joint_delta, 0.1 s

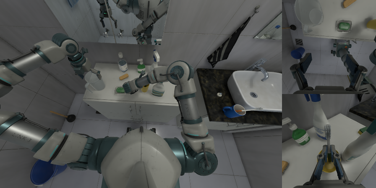R joints 121 -8 -128 99 -104 90 -37, 527 -31 991, 65 -54 -54, -64 -76 -1, 9. L joints -18 133 35 107 129 -85 36, 417 309 1160, 0 0 -100, 0 -100 0, 96. Torso joints 341. Base. Camera 81 5 1624, 45 1 -89, 2 -100 0

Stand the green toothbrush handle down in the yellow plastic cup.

R479506514497483520499491 L500500500500500500500500 B500500500
